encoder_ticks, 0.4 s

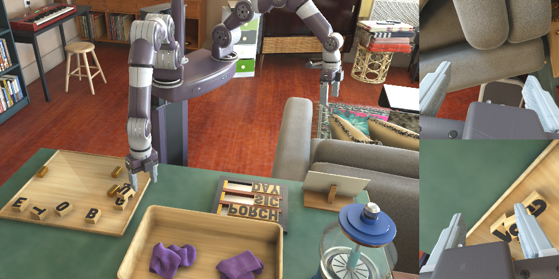R joints 57 37 33 87 -1 25 -45, 271 -513 104, -3 3 -100, -20 -98 -2, 64. L joints 6 39 9 81 1 42 -6, 569 234 257, 15 0 -99, 0 -100 0, 94. Torso joints 796. Base. Camera 1038 -1120 895, -53 66 -54, 77 64 3
2697,2473,2427,3035,2040,2330,1537,64,2111,2494,2151,2965,2062,2528,1976,94,796,0,0,2048

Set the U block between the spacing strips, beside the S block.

2797,2443,2438,3064,2043,2298,1235,64,2111,2494,2151,2965,2062,2528,1976,94,796,0,0,2048
